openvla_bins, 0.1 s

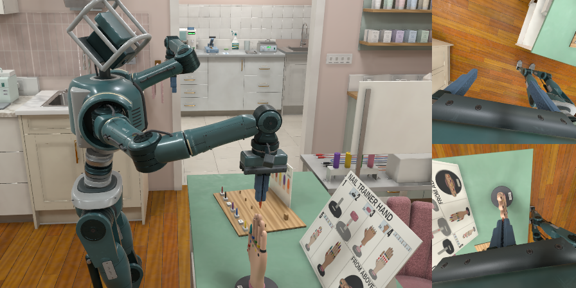R 116 135 1104, -4 94 34, -97 4 -24, 2. L -202 -269 2021, -1 94 34, 16 33 -93, 110. Base. Camera 801, 1 -94 -33

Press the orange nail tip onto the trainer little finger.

129 137 124 128 128 129 0 128 128 128 128 128 128 255 128 128 128
